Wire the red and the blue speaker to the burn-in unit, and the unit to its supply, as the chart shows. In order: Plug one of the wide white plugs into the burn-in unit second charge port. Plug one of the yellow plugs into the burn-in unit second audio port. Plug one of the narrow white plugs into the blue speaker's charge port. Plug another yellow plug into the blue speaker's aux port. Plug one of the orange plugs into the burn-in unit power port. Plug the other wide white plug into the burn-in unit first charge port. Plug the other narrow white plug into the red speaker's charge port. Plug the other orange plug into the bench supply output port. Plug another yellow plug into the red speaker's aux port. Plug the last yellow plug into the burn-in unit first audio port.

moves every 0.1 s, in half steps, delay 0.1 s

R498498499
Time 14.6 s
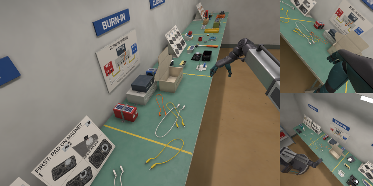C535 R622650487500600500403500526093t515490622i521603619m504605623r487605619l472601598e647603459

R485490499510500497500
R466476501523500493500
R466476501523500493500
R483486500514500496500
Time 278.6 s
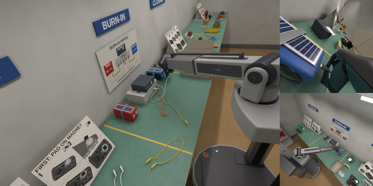C535 R543687572504600501552497586000t517537604i519558604m507532570r492529564l483531556e542632525

R486500504
R488500504
R490500503499500502500
R493498502
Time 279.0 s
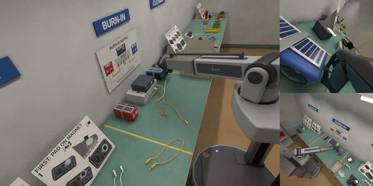C535 R540687573503600501552497586000t517537604i519558604m507532570r492529564l483531556e540632526

R495498502
R495500502
hold
R497500501
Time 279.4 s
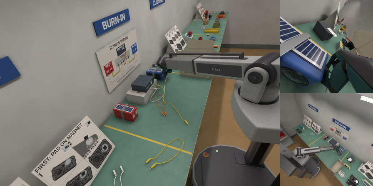C535 R539687574503600501552497586000t517537604i519558604m507532570r492529564l483531556e540632527

hold
hold
R496500501500502500500
R493500502
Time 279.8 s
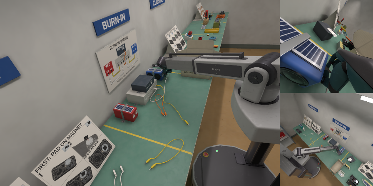C535 R539687574502600501552498585000t516537604i519558604m507532570r492529564l483531556e540632527

hold
R493500502501500498500
hold
hold
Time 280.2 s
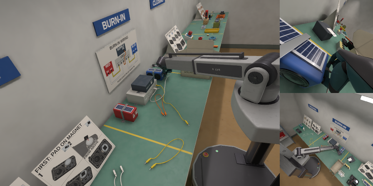C535 R539687574503600502553497585000t516537603i519558604m507532570r492529564l483531556e539632527

R493500502500504500500t503517488i504480484
R491500501500508500500t504519487i505479482
R489500502500510500500
R487500502500510500500t505519487
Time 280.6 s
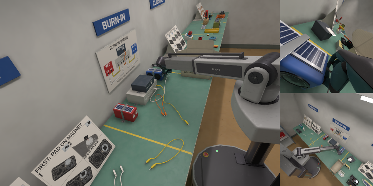C535 R539687574503600502556497583000t515537603i519558604m507532570r492529564l483531556e538632528

R489500502500506500500
hold
hold
R496502499501490498500
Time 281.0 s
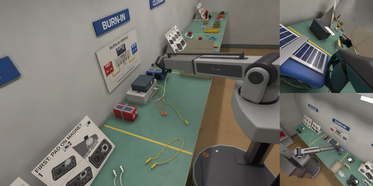C535 R539687574502600502560497580000t513538603i519558604m507532570r492529564l483531556e537632529

R504500495501482498500t507517489i505480484
R507500492498486499500
R511500491498494499500t505517489i505481485
R523500489t504516489
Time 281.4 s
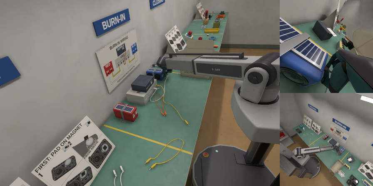C535 R540687573502600501552498585000t516537604i519558604m507532570r492529564l483531556e540632526

R530500485i504482486
R534500480
R537500479
R536500481
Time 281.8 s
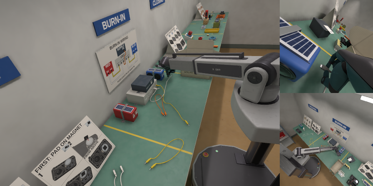C535 R547687570503600502552497585000t516537604i519558604m507532570r492529564l483531556e545631523

R533500484
R524500487
R516500491t503516490
hold
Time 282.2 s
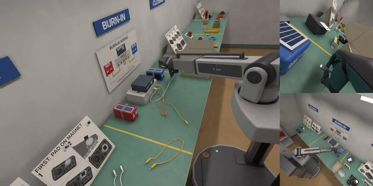C535 R553687566502600502552497585000t516537604i519558604m507532570r492529564l483531556e552631519

R501500498
hold
hold
R480500510500504500500
R462500519498510499500
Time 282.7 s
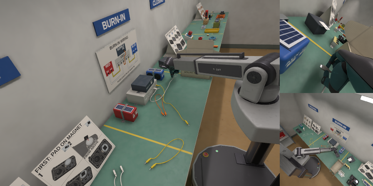C535 R554687566503600501552497585000t516537604i519558604m507532570r492529564l483531556e553631519

R454500522498512499500
R454500522498510499500
R464500519500506500500
R473500512500504500500
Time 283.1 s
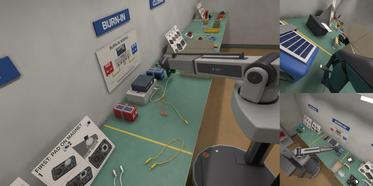C535 R544687571503600500559498581000t516537604i519558604m507532570r492529564l483531556e542631526

R480498508
R482498509
R487500506
R490500505
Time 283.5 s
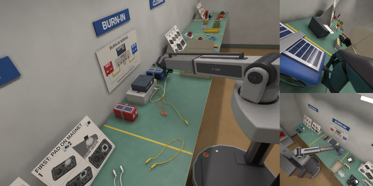C535 R540687573503600500560498580000t516537604i519558604m507532570r492529564l483531556e538632528

R492500504
R493500502
R493500502
hold
